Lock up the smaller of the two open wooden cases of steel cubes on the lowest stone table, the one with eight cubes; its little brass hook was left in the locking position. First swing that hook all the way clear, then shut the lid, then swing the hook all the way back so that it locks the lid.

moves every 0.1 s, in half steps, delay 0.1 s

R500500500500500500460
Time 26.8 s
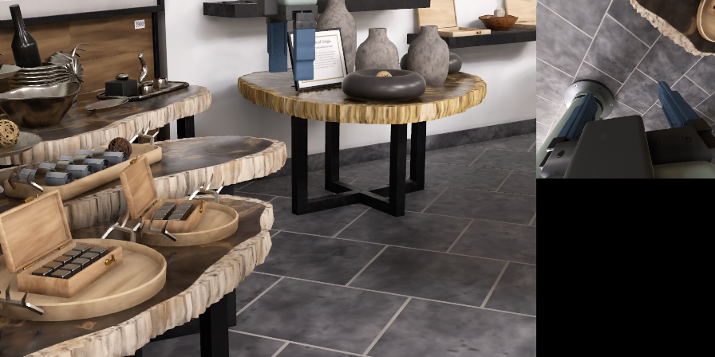C514 R509539567500600500466500594094e531480556

R493506517500502500460
R481516546500506500460
R467526576500510500500
R458534597500512500460
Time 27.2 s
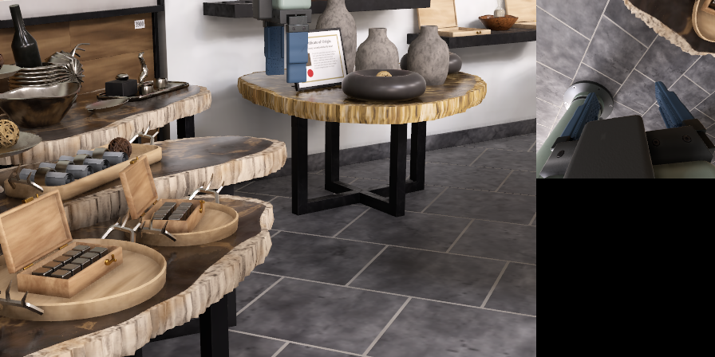C514 R505542577500600500470500595077e527483565

R455540607500514500460
R454542610500516500460
R455544607500516500460
R453544608502514499460
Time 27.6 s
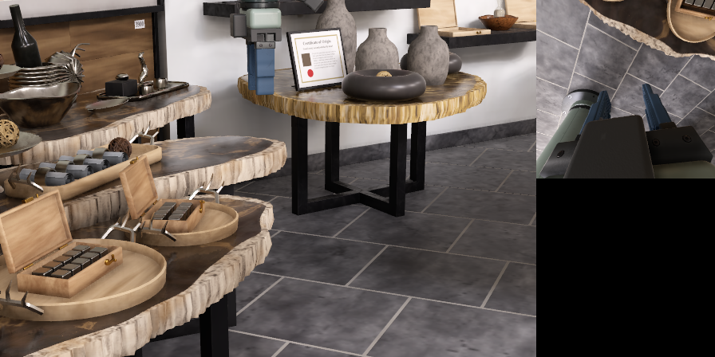C514 R495551600500600499481501598041e515491587

R454548610502514499460
R453550608501516502500
R455554607501516502500
R453556604502514499500
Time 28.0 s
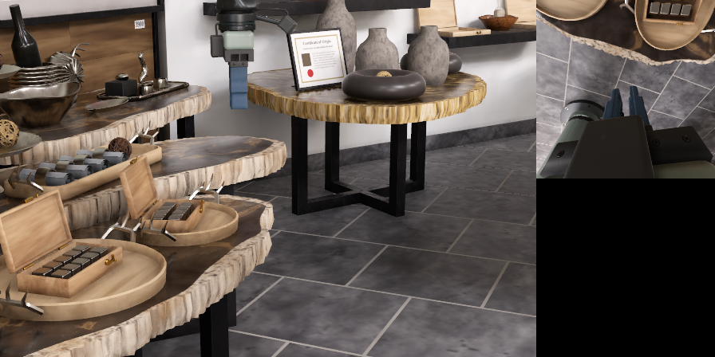C514 R485562624500600500492500600005e504501609

R454560601502514499500
R455564598500514500500
R457572595501516502500
R459580585501516502500
